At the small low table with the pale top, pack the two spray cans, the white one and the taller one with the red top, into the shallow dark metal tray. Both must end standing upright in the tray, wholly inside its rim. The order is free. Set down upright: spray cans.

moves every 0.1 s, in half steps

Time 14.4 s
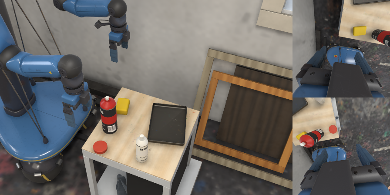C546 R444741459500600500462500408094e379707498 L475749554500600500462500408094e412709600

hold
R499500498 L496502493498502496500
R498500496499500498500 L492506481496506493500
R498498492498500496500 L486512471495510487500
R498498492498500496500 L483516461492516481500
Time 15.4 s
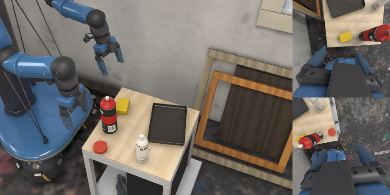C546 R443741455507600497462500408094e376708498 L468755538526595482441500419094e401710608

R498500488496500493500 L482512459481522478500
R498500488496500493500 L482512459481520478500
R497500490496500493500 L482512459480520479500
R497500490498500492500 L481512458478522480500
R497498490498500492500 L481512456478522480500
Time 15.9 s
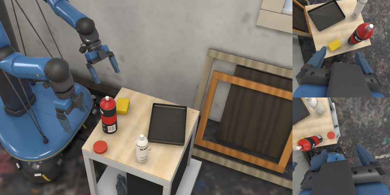C546 R442741451515599494462500408094e373709499 L463759525538581456424500434094e395710616

R498498492497500495500 L480512454479520482500
R498500492498500496500 L477512453477520483500
R498500492498500496500 L477512458478518485500
R499500494498500496500 L479510461481516490500
R499500494 L482508467485512492500
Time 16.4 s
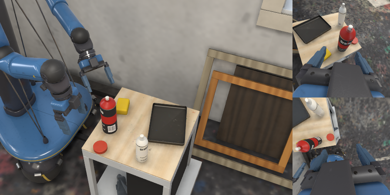C546 R442741449518598492462500408094e371709500 L457762513539565435415500448094e394710619

R499500494499500498500 L487506475490508494500
L491504484494506497500
L496502493497502499500
R498498501
hold
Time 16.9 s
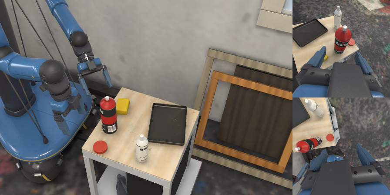C546 R442741449519598492462500408094e371709500 L455763510539561431413500451094e394710619

hold
R500502500
R500504500 L500498500
R500508500e500510500 Le498510501
R500512500e500516500 Le499516503
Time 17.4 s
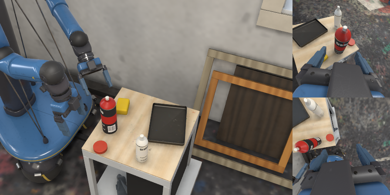C546 R442743449519598492462500408094e371710500 L455763510539562431413500451094e394711619

R500516500e500518500 Le497518504
R500518500e500520500 Le499520503
R500524500e500526500 Le497524504
R500526500e500528500 L500498500e497528504
R500530500e500532500 Le499532503
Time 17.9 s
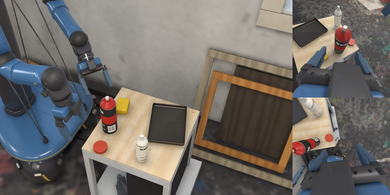C546 R442749449519598492462500408094e371716500 L455762511539562431413500451094e394717620

R500532500e500534500 Le499534503
R500536500e500536500 Le498536501
R500538500e500538500 Le500538500
R500540500e500540500 Le500540500
R500540500e500540500 Le500540500
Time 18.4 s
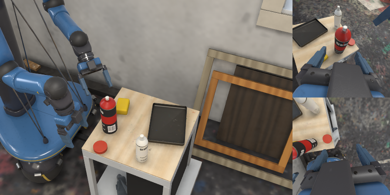C546 R442760449519598492462500408094e371727500 L456762511539562431413500451094e393727620

R500542500e498540501 Le501540497
R500542500e498540501 Le503540496
R500542500e498540501 Le503540496
R500542500e498540501 Le503540494
R500542500e498540501 Le503540494
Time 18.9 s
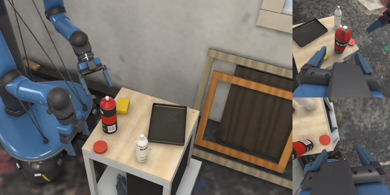C546 R442772449519598492462500408094e370738500 L455762511539562432413500451094e394738620

R500540500e498540501 Le505540493
R500538500e498540501 Le504540491
R500538500e500540500 Le504540491
R500536500e500540500 Le506542490
R500534500e500540500 Le507542487
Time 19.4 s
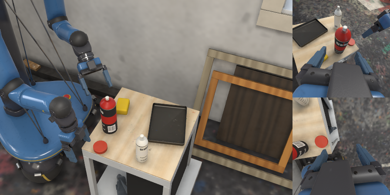C546 R442783449519598492462500408094e370749500 L455762511539562431413500451094e395750617

R500530500e502540499 Le508542486
R500528500e502536499 L500500500e507538487
R500524500e500528500 Le506530490
R500520500e500522500 Le504522491
R500518500e498518501 Le505518493
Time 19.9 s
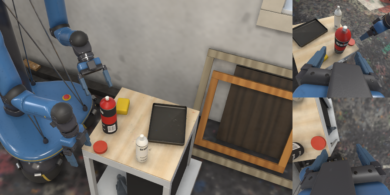C546 R442790449519598492462500408094e371758500 L456762511539562431413500451094e397759614

R500514500e498514501
R500510500e498508501 L500502500
Re498504501
R498502501
hold
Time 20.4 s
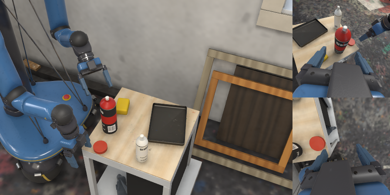C546 R442792449519598492462500408094e371760500 L456762511539562431413500451094e397761613

hold
hold
L506508490
L513514477
L518520470
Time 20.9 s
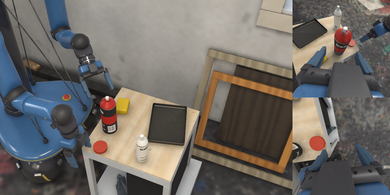C546 R441792449519598492462500408094e371760500 L457765507539562431413500451094e398761612

L519524464
L521524463
L519522464
L521522463
L521524463
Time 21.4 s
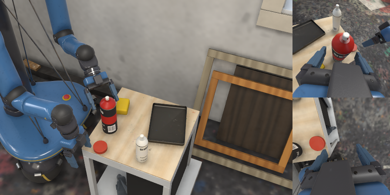C546 R442792449519598492462500408094e371760500 L463771497539562431413500451094e403761604

L519524464
L519520467
L513516474
L510512481
hold
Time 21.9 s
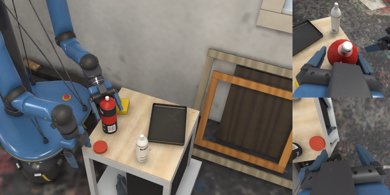C546 R442792449519598492462500408094e371760500 L467776489539562432413500451094e406760597

hold
L500500500500502500460
L500500500500502500460
L500498500500500500460
hold
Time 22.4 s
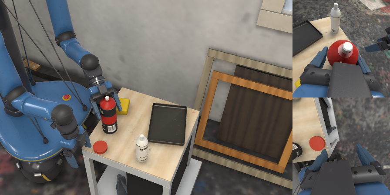C546 R442792449519598492462500408094e371760500 L467776489538562431413500451077e407760597

L500500500500500500460
L500500500500500500460
L500498500500500500490
L500486500500500500490
L500470500500500500490
